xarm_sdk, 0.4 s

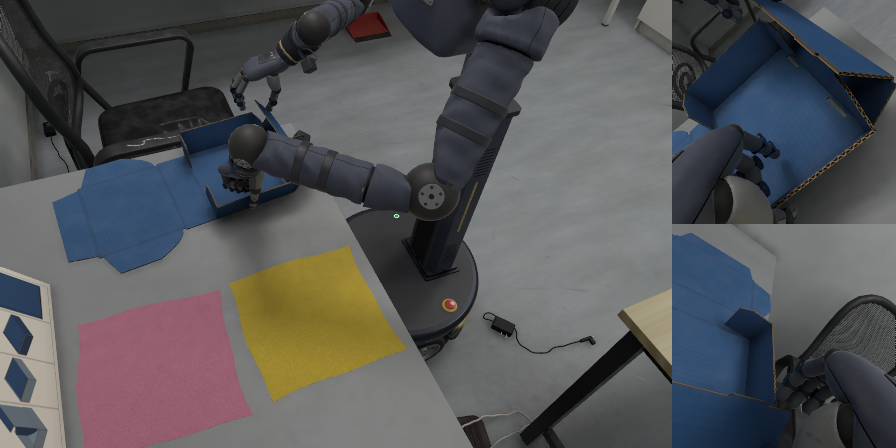R 408 -150 893, 16 -2 -99, 97 -21 16, 46, tips 15 16 125, 21 77 125, 4 77 126, -12 78 121, -27 80 109. L 482 86 841, -2 17 -99, -7 98 17, 21, tips 10 -37 123, 15 -104 124, 6 -44 74, -10 -40 66, -22 -39 60. Base. Camera 621 798 1633, -27 -58 -77, -93 36 6
right.set_servo_cartesian([407.8, -149.9, 892.7, 170.9, -0.6, 77.9])
right.set_gripper_position(405)
right.move_thumb(14.8, 16.2, 124.5)
right.move_index(20.7, 76.9, 124.9)
right.move_middle(3.9, 77.0, 125.6)
right.move_ring(-12.1, 78.1, 121.2)
right.move_little(-27.5, 80.0, 109.3)
left.set_servo_cartesian([481.7, 86.4, 840.8, 170.1, -0.2, -176.1])
left.set_gripper_position(187)
left.move_thumb(9.7, -37.4, 123.0)
left.move_index(14.7, -103.6, 124.0)
left.move_middle(6.1, -43.6, 74.2)
left.move_ring(-10.0, -39.9, 66.2)
left.move_little(-21.6, -39.1, 59.8)
base.move(0.0, 0.0, 0.0)

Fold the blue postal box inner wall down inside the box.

right.set_servo_cartesian([409.0, -155.5, 867.4, 170.8, -0.5, 77.6])
right.move_thumb(14.6, 16.8, 124.5)
right.move_index(20.7, 77.1, 124.9)
right.move_middle(3.9, 77.0, 125.7)
right.move_ring(-12.1, 78.0, 121.2)
right.move_little(-27.5, 80.3, 109.1)
left.set_servo_cartesian([481.8, 86.4, 840.7, 170.1, -0.2, -176.1])
left.set_gripper_position(180)
left.move_thumb(10.2, -37.8, 122.6)
left.move_index(14.7, -103.5, 124.1)
left.move_middle(6.1, -43.8, 74.3)
left.move_ring(-10.2, -40.0, 66.6)
left.move_little(-20.5, -38.9, 59.1)
